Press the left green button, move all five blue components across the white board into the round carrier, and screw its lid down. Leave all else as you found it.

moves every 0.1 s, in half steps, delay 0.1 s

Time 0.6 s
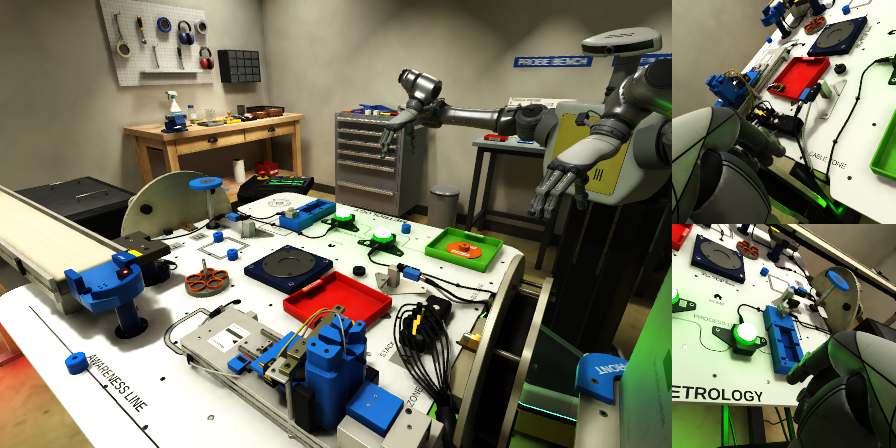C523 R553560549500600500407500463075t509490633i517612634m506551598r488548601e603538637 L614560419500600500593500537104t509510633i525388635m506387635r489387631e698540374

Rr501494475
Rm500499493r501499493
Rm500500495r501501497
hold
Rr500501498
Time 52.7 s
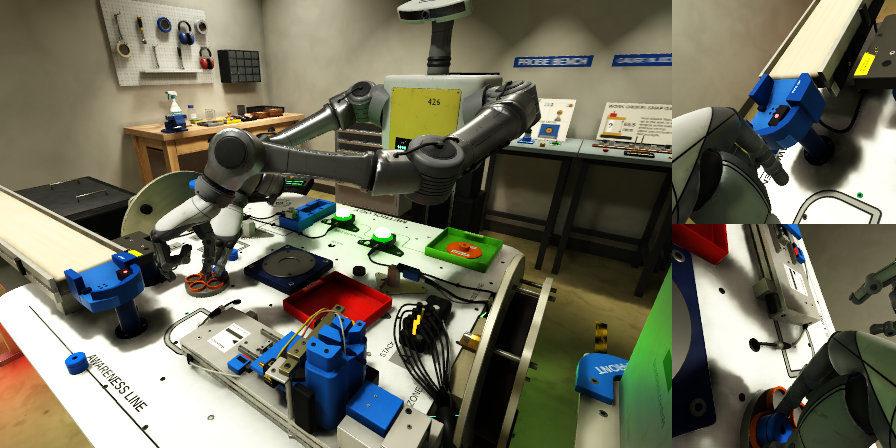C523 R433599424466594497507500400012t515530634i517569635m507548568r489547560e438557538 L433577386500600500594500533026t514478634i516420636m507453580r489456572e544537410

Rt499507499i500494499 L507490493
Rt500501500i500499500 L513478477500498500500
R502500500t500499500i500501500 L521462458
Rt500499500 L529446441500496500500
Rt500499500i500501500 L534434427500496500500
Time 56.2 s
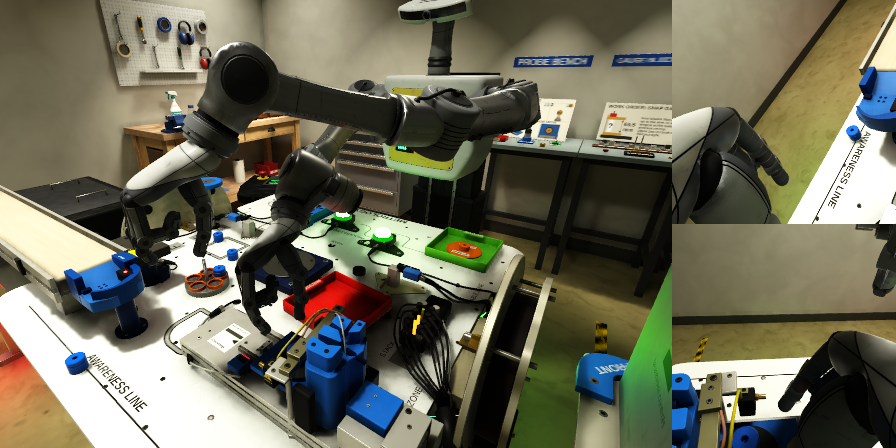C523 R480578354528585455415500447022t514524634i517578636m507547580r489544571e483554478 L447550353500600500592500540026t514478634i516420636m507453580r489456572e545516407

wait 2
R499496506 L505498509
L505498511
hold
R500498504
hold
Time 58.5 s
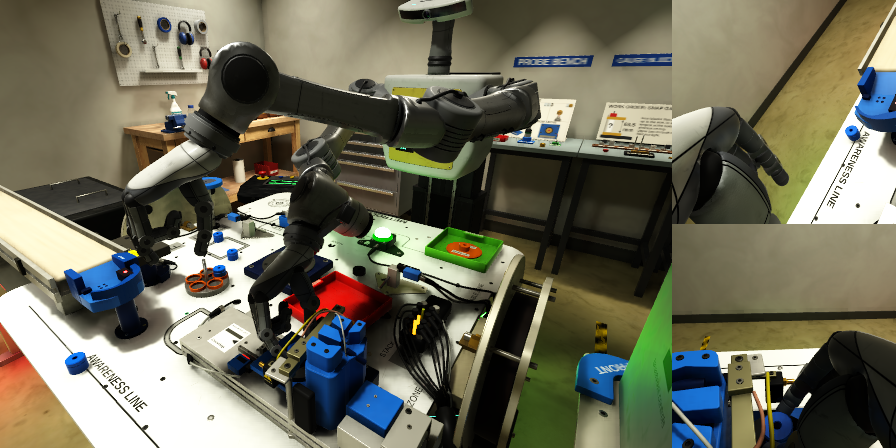C523 R485586347528585455415500447012t515530634i517570635m507547577r489544569e488550474 L447550354500600500592500540026t514478634i516420636m507453580r489456572e546516406

R497484510t501512497i501489497m500500497r500500497
R490468517t501512497m500500497r500500497
R479456530t501511497m500500497r500500497
R469452541t501511497m500500497r500501497
R457460558500500500500t501511497m500500497r500501497
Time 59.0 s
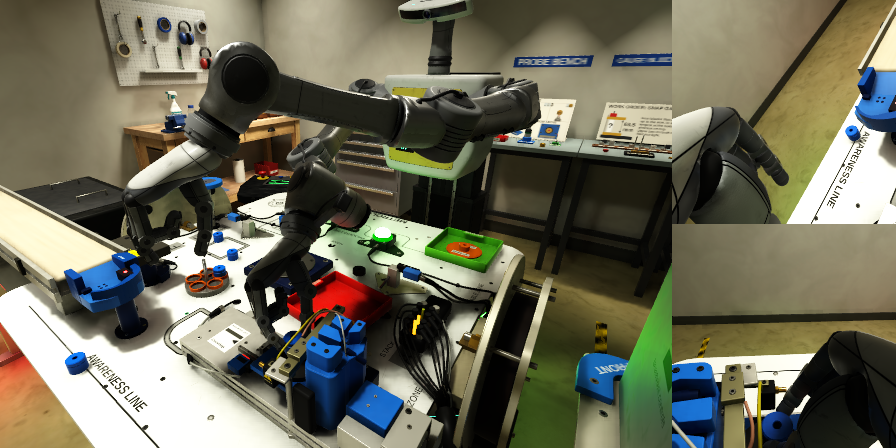C523 R482579351528585455415500447012t515531634i516570635m507548573r489544565e480550477 L447550353500600500592500540026t514478634i516420636m507453580r489456572e546516406

R445472574t501511497m500500497r500501497e426516554
R434484587t501511497m500500497r500501498e418522567
R431488593t501511497m500501497r500501498e423524574
R431490595t501511497r500502499e431522577
R431490595t501511497e435516579
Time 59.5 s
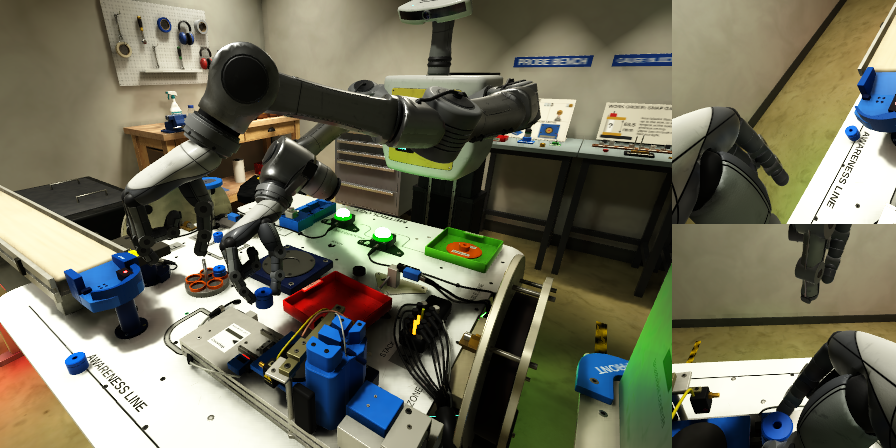C523 R467574371527585454415499448012t515531634i516570635m507548569r489546561e461556495 L447550354500600500592500540026t514478634i516420636m507453580r489456572e546516406

R433492595t501511497e441516582
R431492595t501511497e445512582
R431492595502500500500t501511497e448506585
R431492595t501511497e452502585
R433492595t501511497e458500588
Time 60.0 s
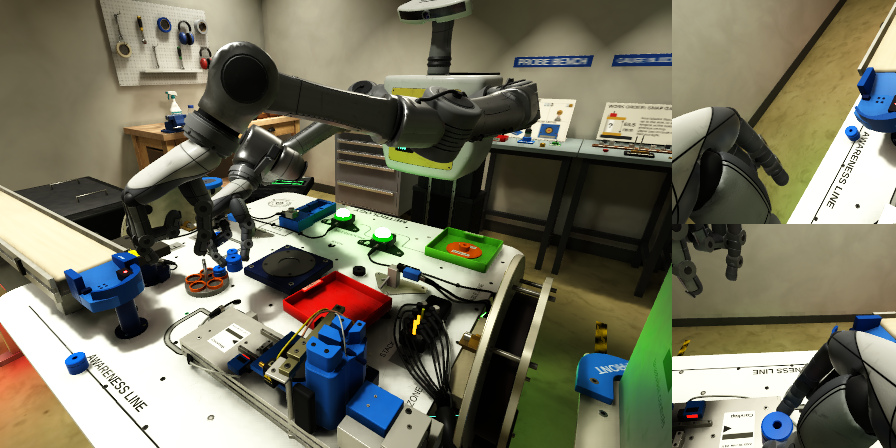C523 R447572397527585454415499448012t515531634i516570635m507549568r489547560e446559518 L447550354500600500592500540026t514478634i516420636m507453580r489456572e546516406

R433492593t501511497e462496588
R431492593t501511497
R431494595t501511497
R436512589t501511497
R443536580t501511497
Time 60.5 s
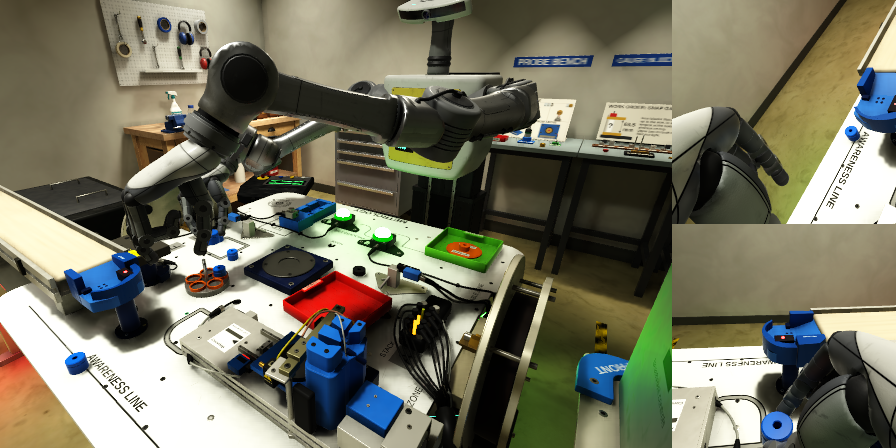C523 R430572421527585455415499448012t515531634i516570635m507549568r489547560e438559542 L446550354500600500592500540026t514478634i516420636m507453580r489456572e546516406

R459564558t501511498
R478580532t501511498e512532538
R495576511t501511498e514532516
R502558502t501511497e514528504
R504532500t501511497e510518497
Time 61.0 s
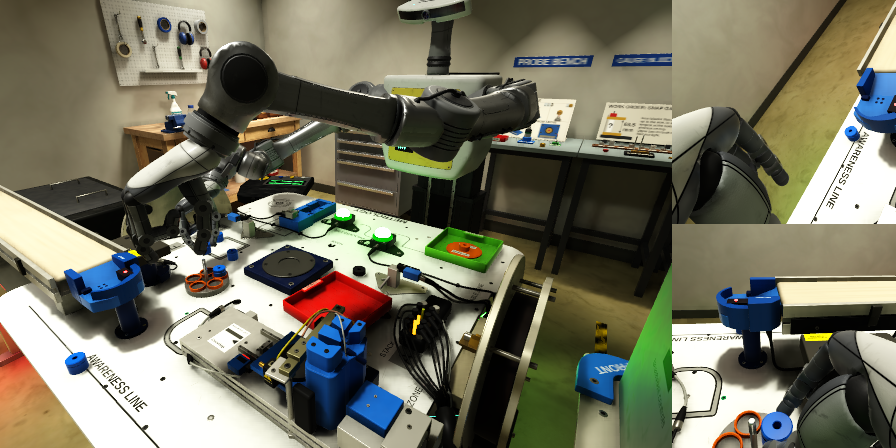C523 R423589429528585455415500447012t515531634i516570635m507549568r489547560e440566553 L446550354500600500592500540026t514478634i516420636m507453580r489456572e546516406

R504510500500502500500t501511497
Rt501511497
Rt501511497
R502498500t501511497
Rt501511497
Rt501511497
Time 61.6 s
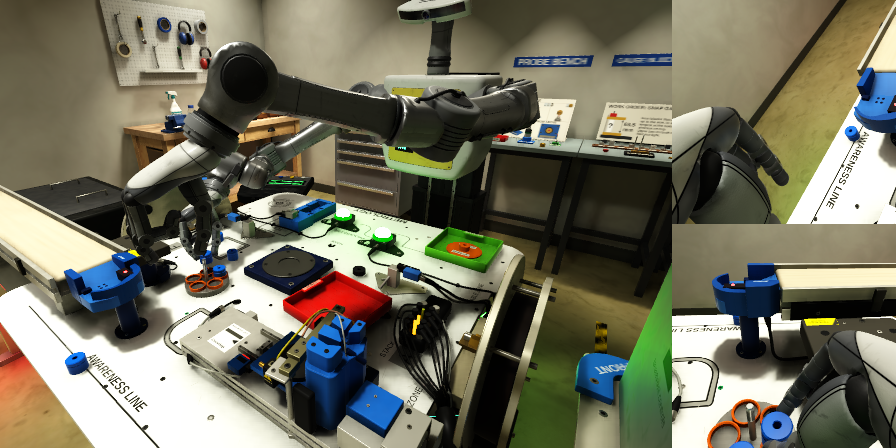C523 R423591429527585455415500448012t515531634i516570635m507549568r489547560e441567553 L446550354500600500592500540026t514478634i516420636m507453580r489456572e546516406

R504498498t501511497
Rt501511497
R504498498t500511497
Rt500511497
Rt500511497
R502502500t500511497
R500514500t500511497
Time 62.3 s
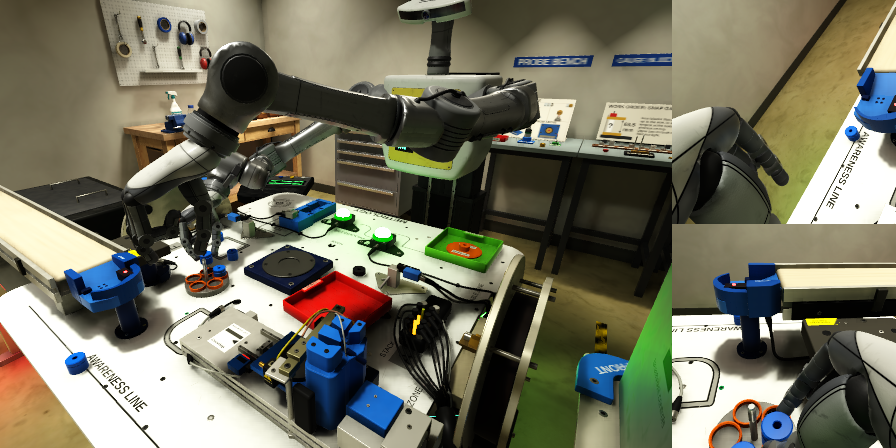C523 R424591428527585455415500448012t515531634i516570635m507549568r489547560e441567552 L446550354500600500592500540026t514478634i516420636m507453580r489456572e546516406

R500526500t500511497
R502528500t500511497
R502522500t500511497
R502516500t500511497
R502512500t500511497
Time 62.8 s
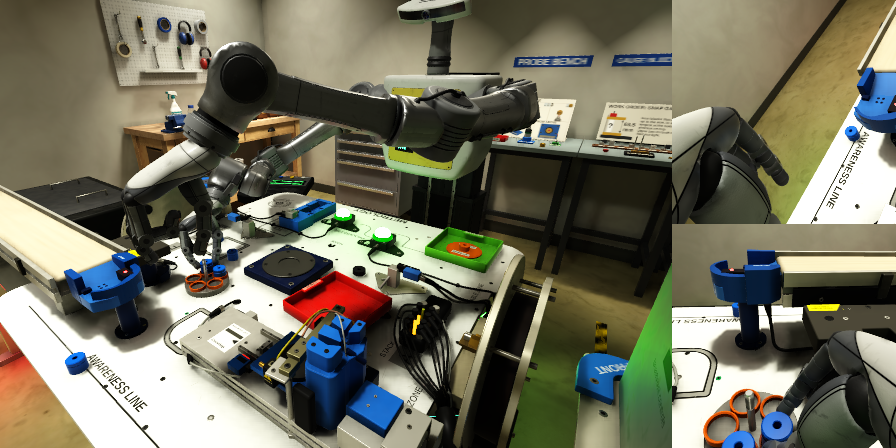C523 R423597428527585455415500448012t515531634i516570635m507549568r489547560e443571552 L446550354500600500592500540026t514478634i516420636m507453580r489456572e546516406

Rt500511498
Rt500511498
Rt500511497
Rt500511497
Rt500507498i501493498
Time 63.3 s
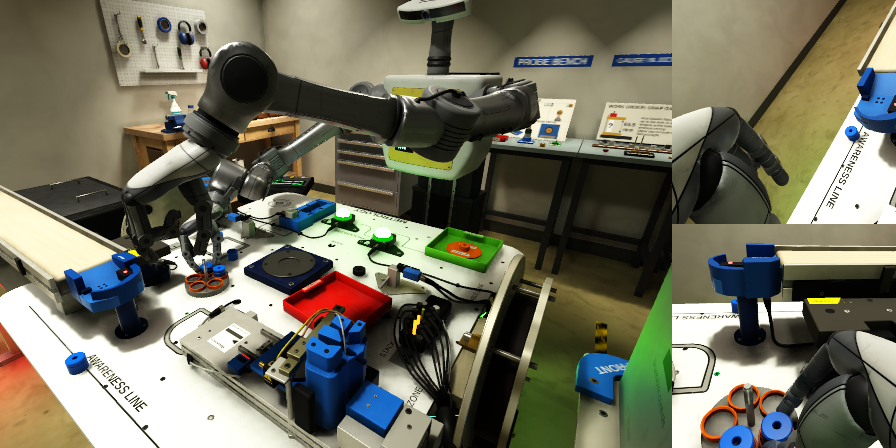C523 R423599428527585455415500448012t515531634i516570635m507549568r489547560e443571552 L446550354500600500592500540026t514478634i516420636m507453580r489456572e546516406

R502500500t500502500i500498500
Rt500499500i500501500
hold
Rt500499500i500501500
Rt500499500i500501500
R504492500t499496500i500504500
R504476500t499495500i500506500m500499504r500498504
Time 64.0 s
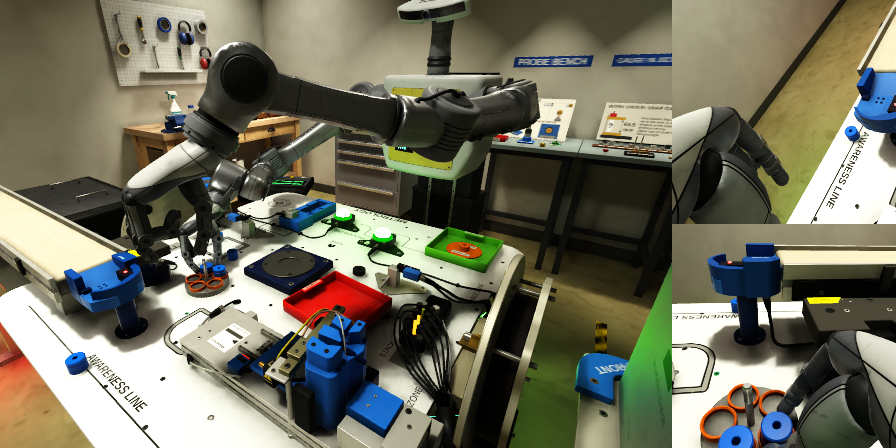C523 R423598428527585455415500448018t515527634i516573635m507549568r489547560e443571552 L446550354500600500592500540026t514478634i516420636m507453580r489456572e546516406

R504456502502498502500t499497500m500499506r500499505
R507440507508492505500i500502500m499500506r500499506
R511438511513486509500t500499500i500501500m499500507r500499506
R516458518519480512500t500498500i500502500m500500506e471444493
R518482520522478517500m500500502r500498504e476450495
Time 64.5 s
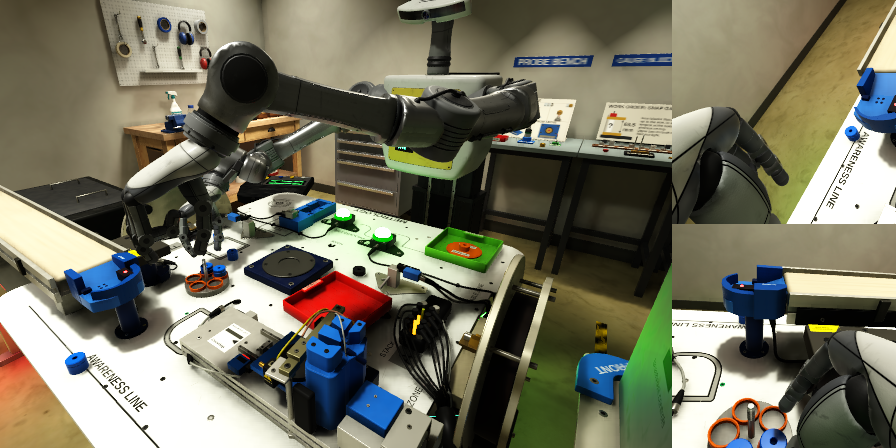C523 R425587432525591466421499439023t514523634i516578635m507547578r489544569e438562552 L447550354500600500592500540026t514478634i516420636m507453580r489456572e546516406

R516492522524476519500m500500502
R518494520522476519500m500500502
R520494522522476521500m500500502
R522494523522474521500m500500501
R520492522520474522500
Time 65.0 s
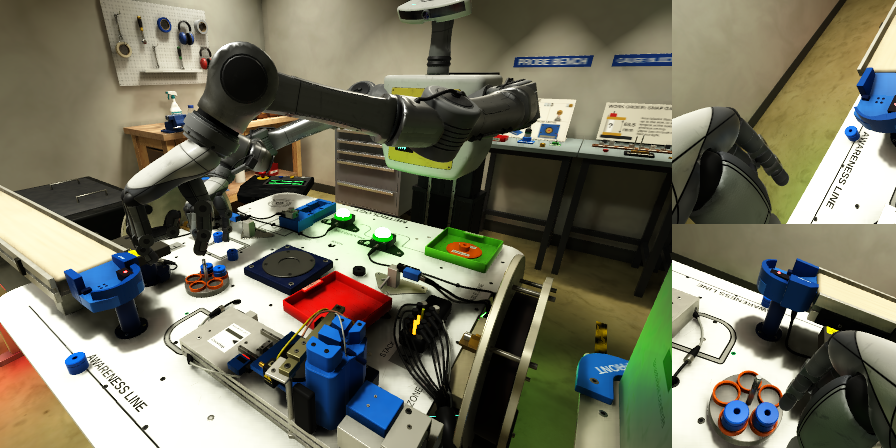C523 R428586437514598487434499425024t514523634i516579635m507547580r489543571e434552552 L446550354500600500592500540026t514478634i516420636m507453580r489456572e546516406

R522494523520476522500
R522496523517476524500
R522496523517476524500
R522496523515476524500
R522494523515476526500
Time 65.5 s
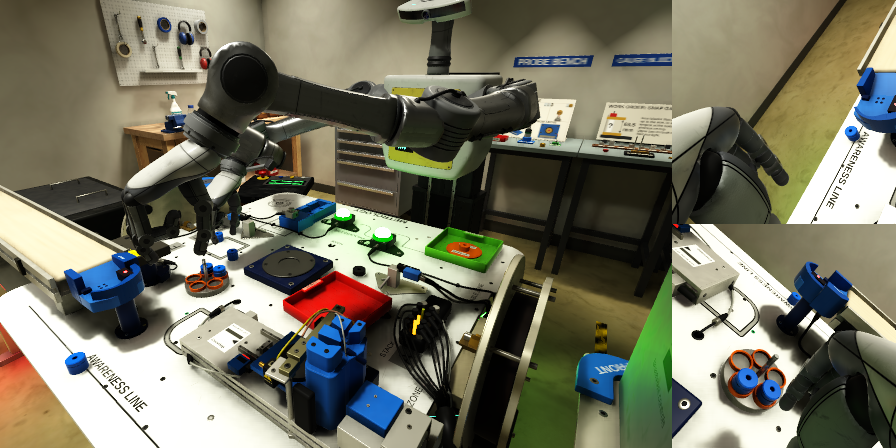C523 R432586444493600503452499412024t514523634i516579635m507547580r489543571e432547552 L446550354500600500592500540026t514478634i516420636m507453580r489456572e546516406

R521496525513476526500
R521500525511476525500
R522508523510478523500
R518518518508482521500
R513528511507490513500
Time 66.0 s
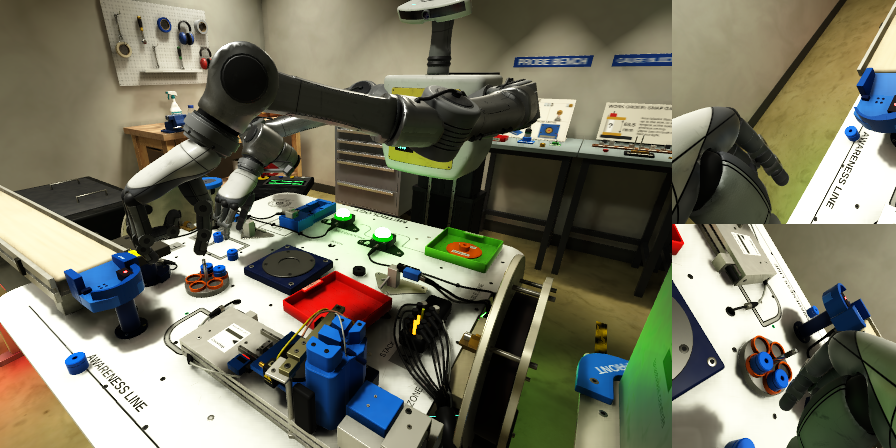C523 R436587450470595508470499405024t514523634i516579635m507547580r489543571e432545555 L446550354500600500592500540026t514478634i516420636m507453580r489456572e546516406

R507530507503494506500
R504518502
hold
hold
R498510502e500500498
R494522503
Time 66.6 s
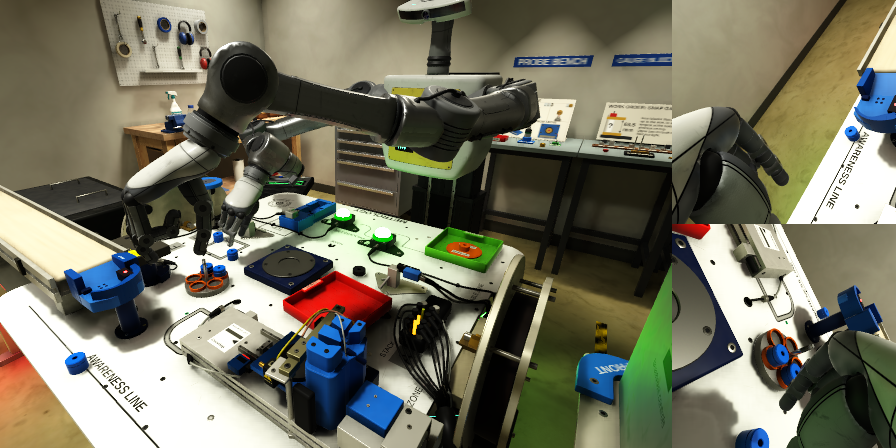C523 R436592451467594509473500404024t514523634i516579635m507547580r489543571e432547555 L446550354500600500592500540026t514478634i516420636m507453580r489456572e546516406

R489532505500502500500
R487536505
R488534503
R492524503t500502500i500498500
R498514502t501506500i500495500
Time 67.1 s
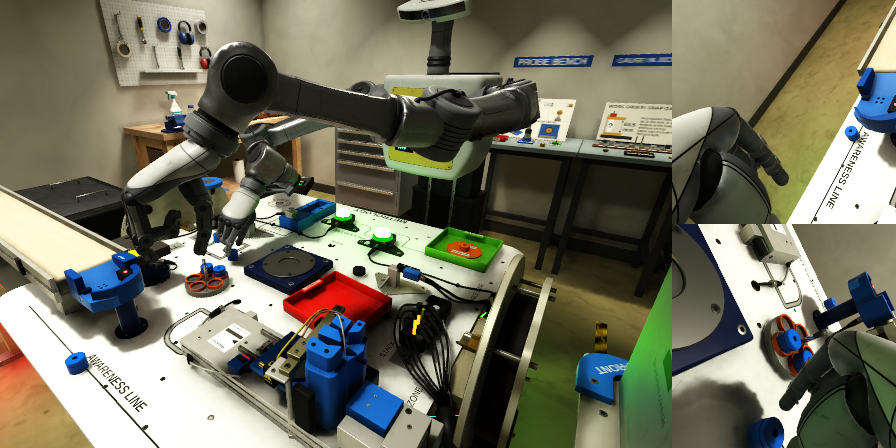C523 R433601452467594510472500404024t514523634i516579635m507547580r489543571e433551557 L446550354500600500592500540026t514478634i516420636m507453580r489456572e546516406

R500506502t501509500i500491500
Rt501505500
Rt501504500
Rt500501500i500498500
Rt501505499i501495499m500500499r500500499
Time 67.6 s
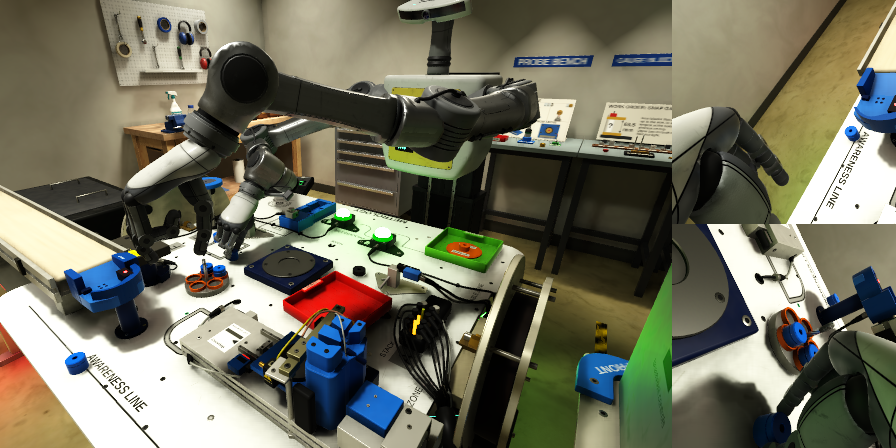C523 R432602452467594509472500404014t515530635i516572636m507547580r489543571e434552558 L446550354500600500592500540026t514478634i516420636m507453580r489456572e546516406

Rt501510497i502491497m500500496r500500497
Rt501511497i502489497
R502494500t501511497m500500497r500500497
R502478496t501511497i501489497m500500497r500500497
R499460490500494500500t501511497m500500497r500500497
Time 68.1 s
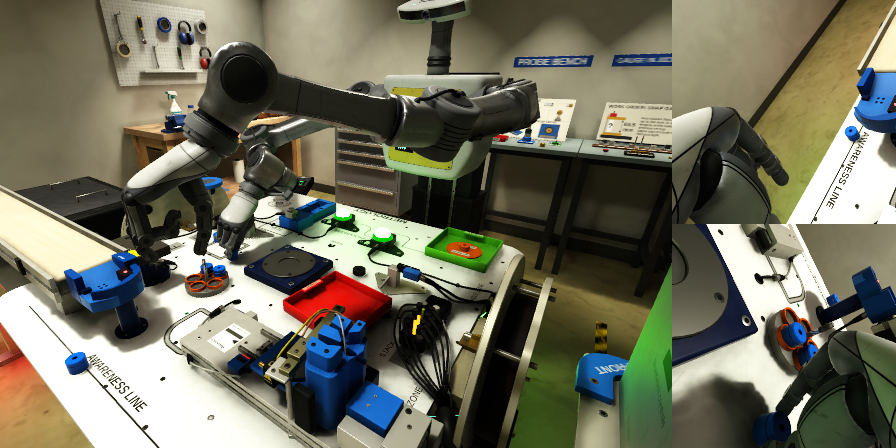C523 R432601452467594509472500404011t515531634i517571635m507547575r489543567e433551557 L446550354500600500592500540026t514478634i516420636m507453580r489456572e546516406

R488452464502482500500t501511497m500500497r500500497
R476452441502472500500t501511497m500500497r500501497
R468450424500464500500t501511497m500500497r500501497
R467448420498462500500e490446449
R467446420498460500500t501510497m500500497r500501498e492444441
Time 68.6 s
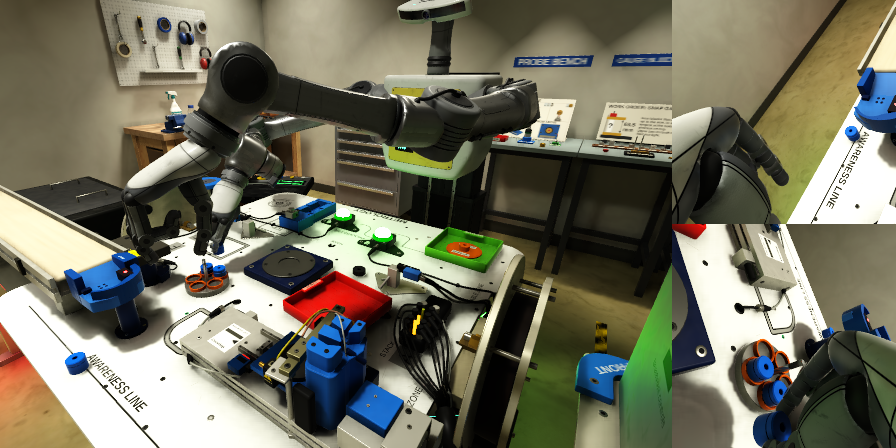C523 R426589436466594502496501400011t515531634i517571635m507547571r489544562e431540548 L446550354500600500592500540026t514478634i516420636m507453580r489456572e546516406

R468452422498460500500
R471484432498466500500
R478518447498474502500t501511498m500501499r500502499
R487540470498484502500
R497540490
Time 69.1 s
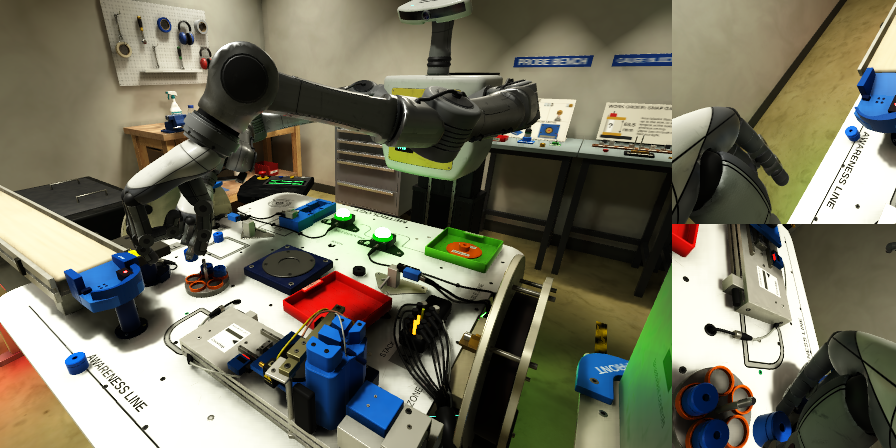C523 R418589420466594493523501403012t515531634i517570635m507548568r489547560e431535536 L446550354500600500592500540026t514478634i516420636m507453580r489456572e546516406

R502524500
hold
hold
hold
R504514500
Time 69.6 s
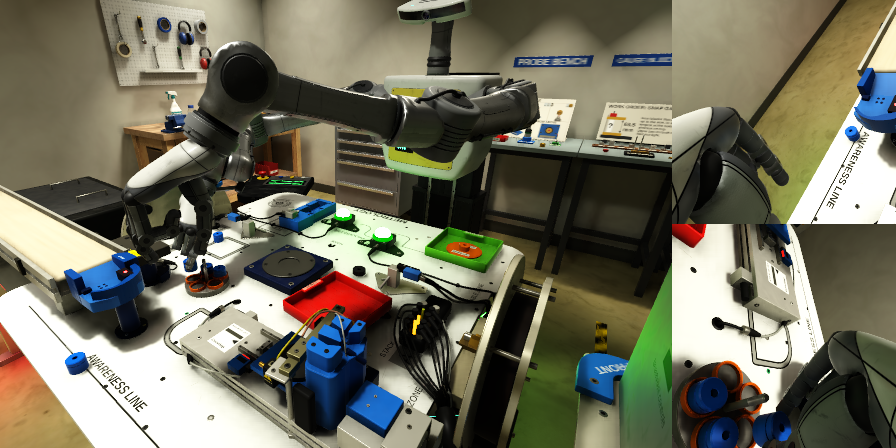C523 R419591420466594492523500403012t515531634i517570635m507548568r489547560e432537536 L447550354500600500592500540026t514478634i516420636m507453580r489456572e546516406

R504528500
R504530502
R502520502
R504516500
R504512500
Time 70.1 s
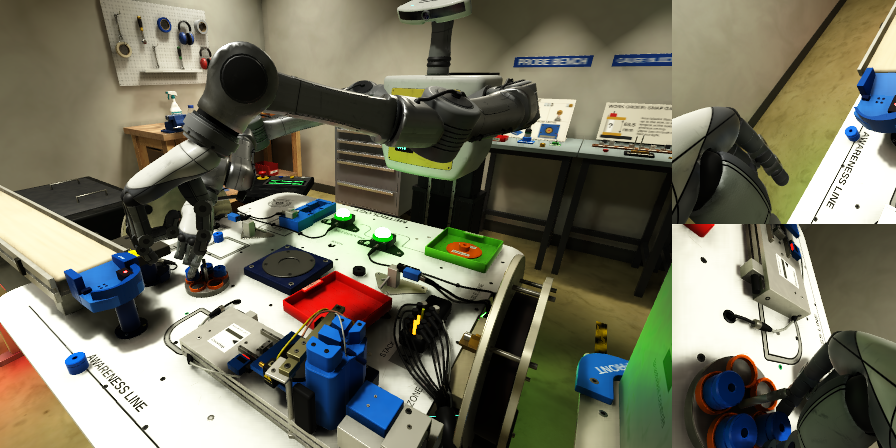C523 R419597420466594492523500403012t515531634i517570635m507548568r489547560e433541536 L446550354500600500592500540026t514478634i516420636m507453580r489456572e546516406

hold
R502500500
hold
hold
R502500500t501508498i500492498 L518500518
Rt500503499i500497499 L530500536
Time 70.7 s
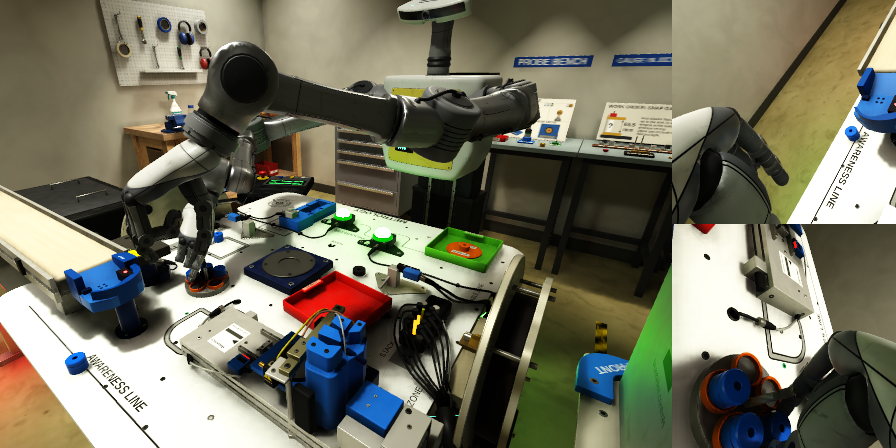C523 R419599420466594492523500403012t515531634i517570635m507548568r489547560e433542536 L447550355500600500592500540026t514478634i516420636m507453580r489456572e548518404

R504500500t500499500i500501500 L545500549e568542453
L550500556e565536459
Ri501501500 L545500551e547526471
R502496502t500499500i500501500 L532500540
R502478502t499497500i500503500 L518498522
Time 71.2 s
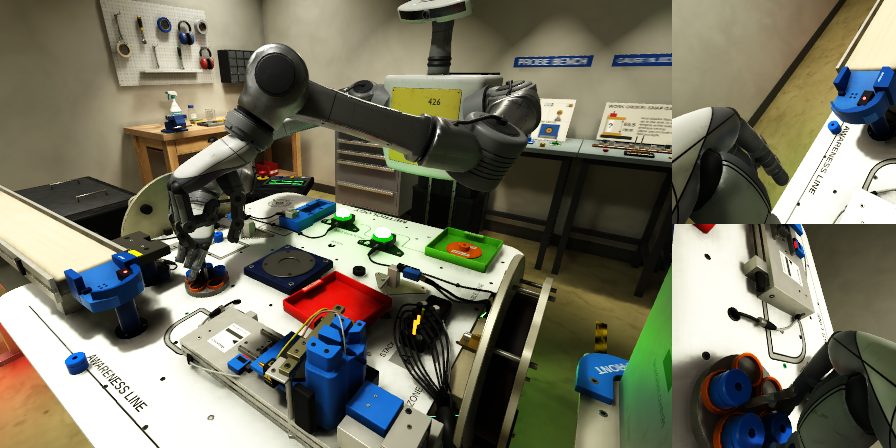C523 R419599420466594492523500403015t515529634i517572635m507548568r489547560e433542536 L456550366499600499591501540026t514478634i516420636m507453580r489456572e563527394

R502454500t499496500i500505500
R502428500t499496500i500503500m500499502r500499502
R506412501m500499506r500498505 L504498502
R521406506502496498500t500499500m500500506r500497507
R543412511502490496500t500498500i500502500m500500507r500498507
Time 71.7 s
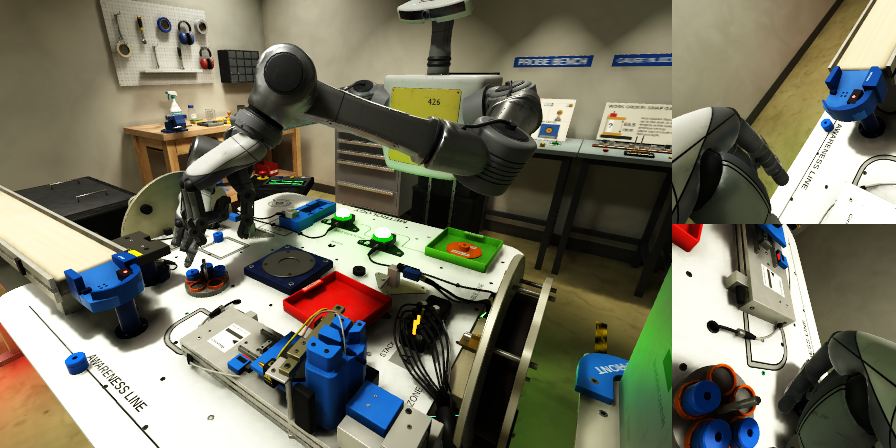C523 R420584420466594492523500403020t514525634i517576635m507547572r489545564e431532537 L458550368500600500592500540026t514478634i516420636m507453580r489456572e564527394

R572438518500482496500t499497500i499504500m500500506r500499506e493462509
R598470523503476494500m500499505
R610494526503474492500m500500503
R614504529505472492500r500500501
R614510529505472492500
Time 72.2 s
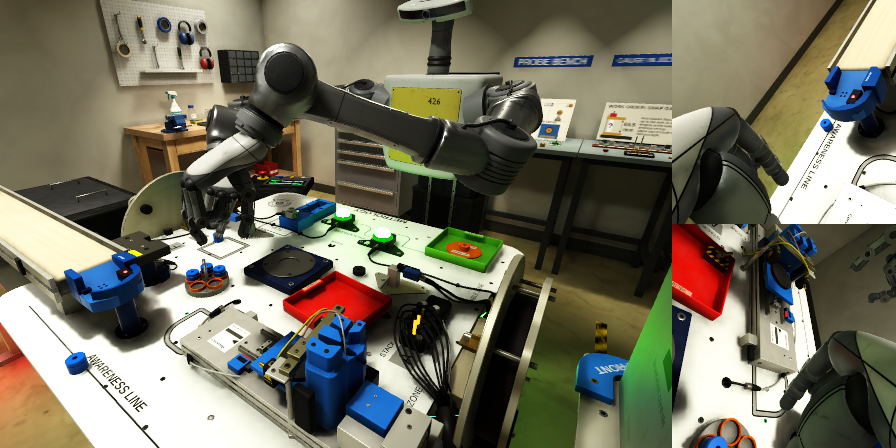C523 R441573425472595488540500409025t514522634i516580635m507547579r489544571e429527541 L458550368500600500592500540026t514478634i516420636m507453580r489456572e564527394

R616508529505472492500
R618510527505472492500m500500501
R618508527505472492500
R616508527505472492500e504506478
R616508527505472492500e505504474
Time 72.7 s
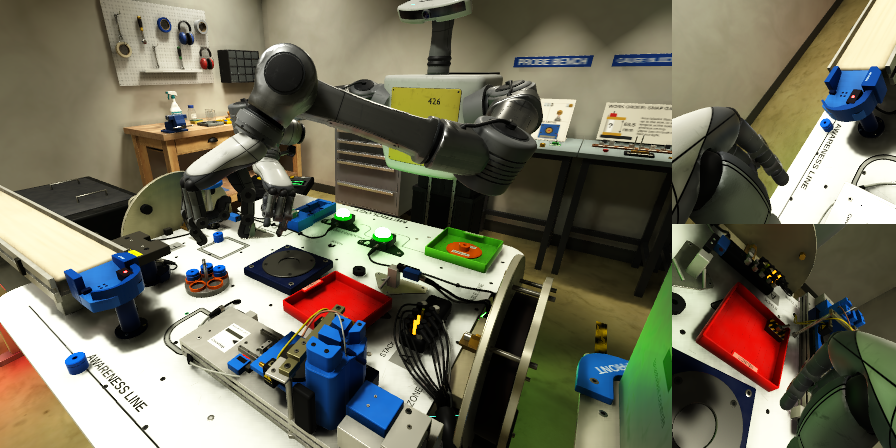C523 R473576433481597485563501423025t514522634i516580635m507547580r489544571e430529539 L458550368500600500592500540026t514478634i516420636m507453580r489456572e564527394

R616510527505472492500
R616508527507472493500
R616508527507472495500
R616508527507472495500
R616508527507472495500
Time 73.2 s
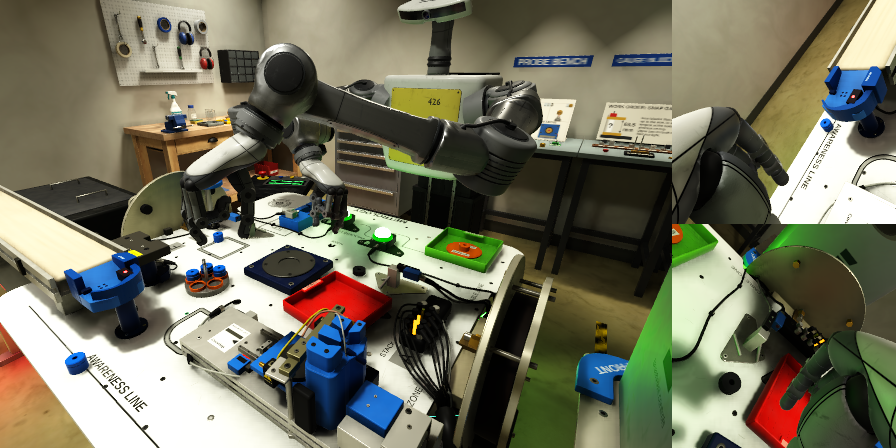C523 R503578440489598486580501441025t514522634i516580635m507547580r489544571e433532529 L458550368500600500592500540026t514478634i516420636m507453580r489456572e564527394

R616506527507472495500
R614506527507472495500
R614508527507472495500
R612508526506472497500
R614506527506474497500
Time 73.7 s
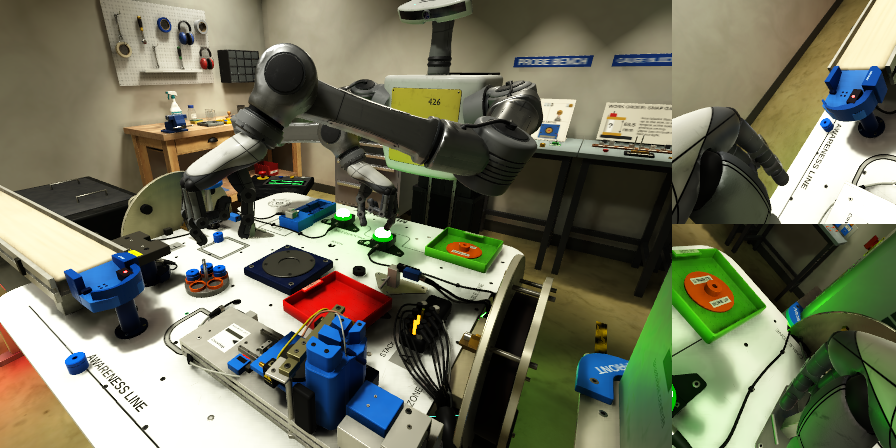C523 R532581447495599490593501462025t514522634i516580635m507547580r489544571e441536512 L458550368500600500592500540026t514478634i516420636m507453580r489456572e564527394

R614506527506474497500
R614508529506472497500
R612506526506472497500
R614506527506474497500
R614508527506474497500
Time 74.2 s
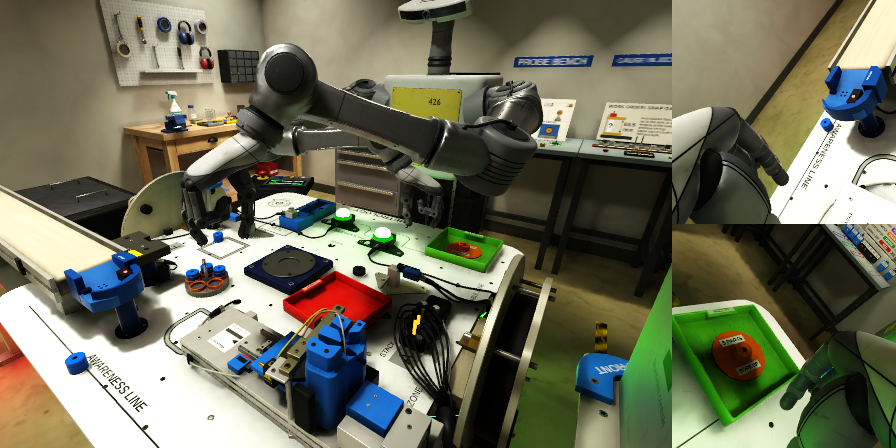C523 R558583453498600495599501484025t514522634i516580635m507547580r489544571e457539491 L458550368500600500592500540026t514478634i516420636m507453580r489456572e564527394

R612508526506472499500
R604514526506474499500
R590522522504478498500
R559530517502486498500
R527532509
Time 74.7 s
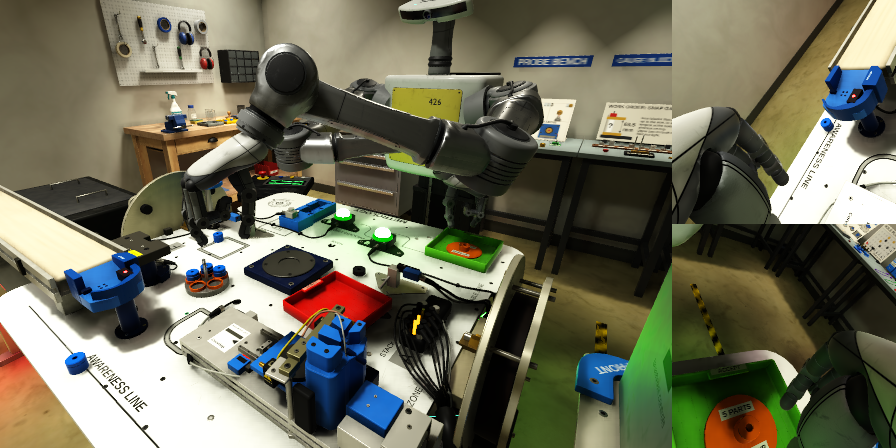C523 R585587459499600500600501506025t514522634i516580635m507547580r489544571e477542476 L458550368500600500592500540026t514478634i516420636m507453580r489456572e564527394

R508522505
hold
hold
hold
hold
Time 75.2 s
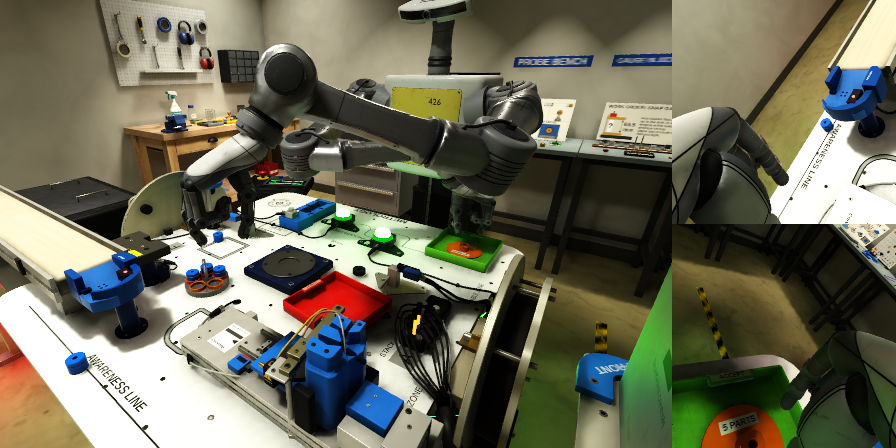C523 R587591459500600500600500507025t514522634i516580635m507547580r489544571e478544477 L458550368500600500592500540026t514478634i516420636m507453580r489456572e564527394

hold
R498498504 L498498502
R497498506 L496498502
hold
hold
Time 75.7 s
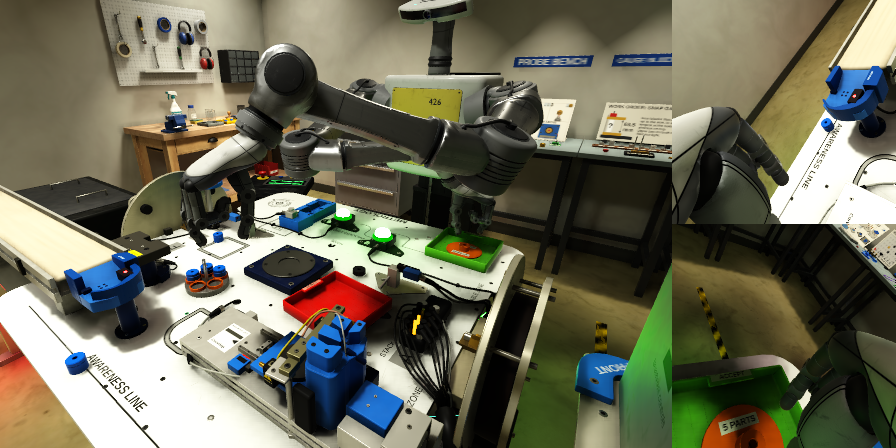C523 R586591460500600500600500507025t514522634i516580635m507547580r489544571e477544477 L457550367500600500592500540026t514478634i516420636m507453580r489456572e563527394

hold
R498512504
R495526506
R493538507
R495542506500498500500
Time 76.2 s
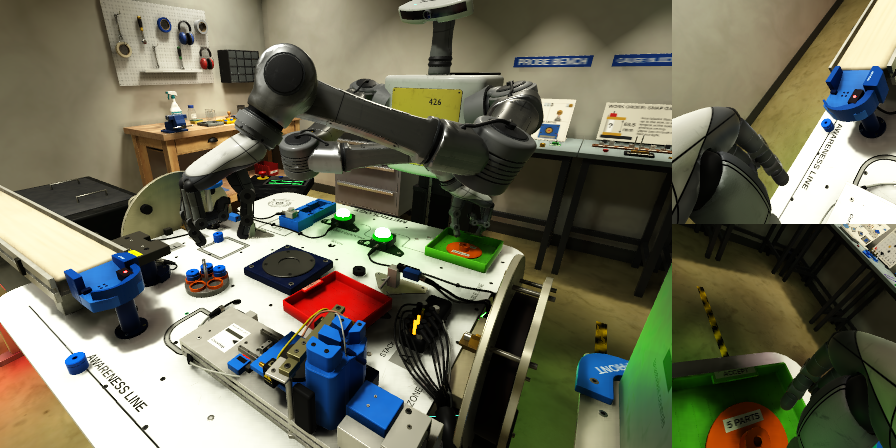C523 R586594460500600500600500507025t514522634i516580635m507547580r489544571e477547478 L458550367500600500592500540026t514478634i516420636m507453580r489456572e563527394

R498538504
R500528502t500502500i500499500
R502516504t501506500i500495500
R502508504t501509500i500492500
Rt501507500i500490500
